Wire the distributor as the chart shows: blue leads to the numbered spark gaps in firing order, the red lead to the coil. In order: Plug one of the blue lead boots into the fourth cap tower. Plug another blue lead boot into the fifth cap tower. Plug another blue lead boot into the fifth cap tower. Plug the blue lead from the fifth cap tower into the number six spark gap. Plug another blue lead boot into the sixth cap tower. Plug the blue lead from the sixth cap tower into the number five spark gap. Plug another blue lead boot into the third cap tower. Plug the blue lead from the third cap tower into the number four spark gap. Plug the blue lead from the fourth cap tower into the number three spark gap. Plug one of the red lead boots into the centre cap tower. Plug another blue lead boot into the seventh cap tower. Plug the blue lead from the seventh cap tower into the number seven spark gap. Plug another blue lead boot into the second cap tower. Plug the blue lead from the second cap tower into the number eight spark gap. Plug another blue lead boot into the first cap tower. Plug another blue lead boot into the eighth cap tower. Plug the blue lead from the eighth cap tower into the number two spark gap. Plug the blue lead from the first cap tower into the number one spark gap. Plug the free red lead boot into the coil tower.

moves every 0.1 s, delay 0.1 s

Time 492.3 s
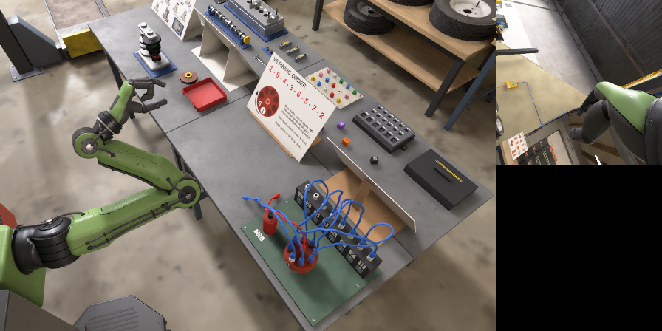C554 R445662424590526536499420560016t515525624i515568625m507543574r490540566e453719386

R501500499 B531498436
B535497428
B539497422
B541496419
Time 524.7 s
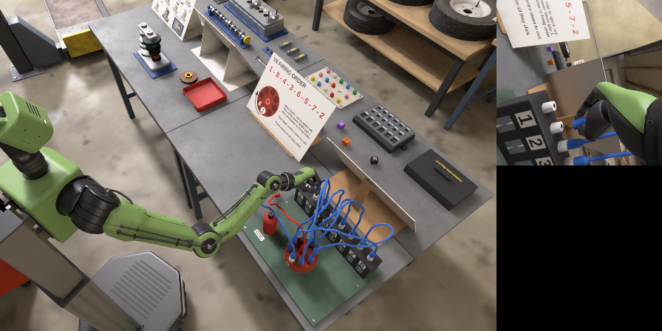C554 R564780425566572479558469575000t502537621i517556625m507545563r490543556e466765367

Rt520538481i507464477
hold
Rt525533484i504484489
Rt510514493i499502504
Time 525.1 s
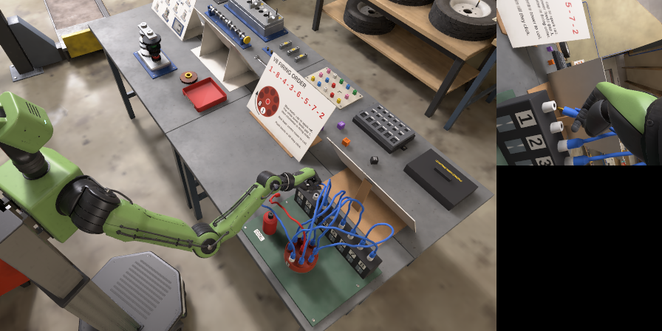C554 R564780425567572479558468575000t509559613i523522606m507546562r490543556e466765367

Rt509512494
R500500500t505482511i494526517m499497512r500497510
Rt505481511
Ri496520511m500498510
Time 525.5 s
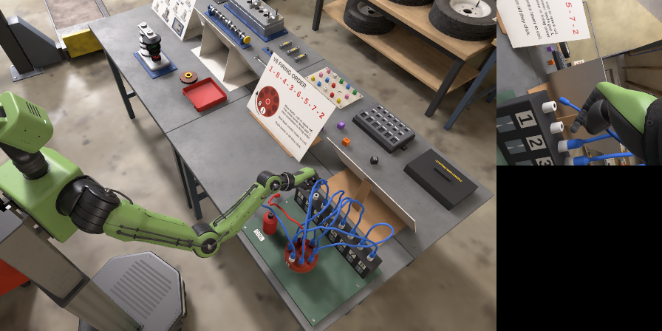C554 R564780425566572479558469575000t510557616i521528614m506546565r490542558e466765368

Rt506491504i498510504
Rt506496504
hold
R500498500
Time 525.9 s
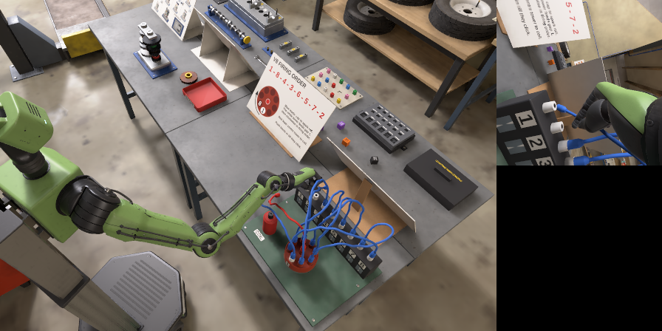C554 R564780425566572479558469575000t508550622i519538620m506544574r490540566e466765368

R500495500t508503499i499504502m500499499
R500495500t510521491i503487493m500499497r500501498
Rt512534480i506474481r500500497
R499499500500500500500t513538478i507470476m500500497
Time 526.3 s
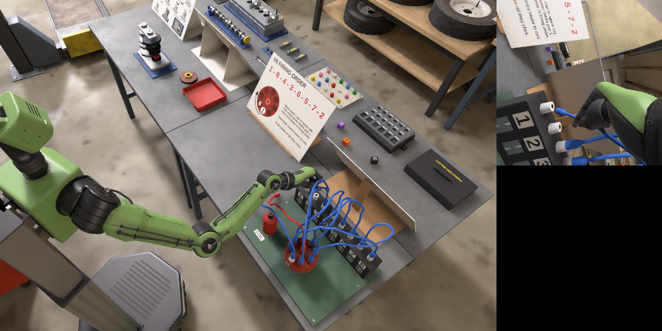C554 R564778425567571478558468575000t507551622i519539621m506545574r490540565e466764368

Ri506475479m500500497r500500497
R500500500t513532481i504482485m500500497r500500497
Ri503488489m500500497
Rr500501497
